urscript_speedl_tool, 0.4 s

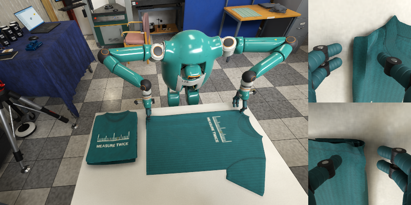R -80 795 656, 1 98 -19, -7 19 98, 51, tips 0 -35 145, 12 33 146, -12 33 147. L 531 796 697, 1 98 -18, 6 -18 -98, 51, tips 0 34 145, 12 -33 147, -12 -34 146. Base. Camera 829, -4 71 70, 100 6 0

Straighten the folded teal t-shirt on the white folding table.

speedl(in_tool([-0.001, -0.003, -0.043, -0.14, 0.00, 0.00]), a=5) # right
rq_move(152) # right
set_thumb([0.000, 0.000, 0.000]) # right
set_index([0.000, 0.000, 0.000]) # right
set_middle([0.000, 0.000, 0.000]) # right
speedl(in_tool([-0.001, 0.003, -0.043, 0.13, 0.00, 0.00]), a=5) # left
rq_move(153) # left
set_thumb([0.000, 0.000, 0.000]) # left
set_index([0.000, 0.000, 0.000]) # left
set_middle([0.000, 0.000, 0.000]) # left
set_base([0.000, 0.000, 0.000])
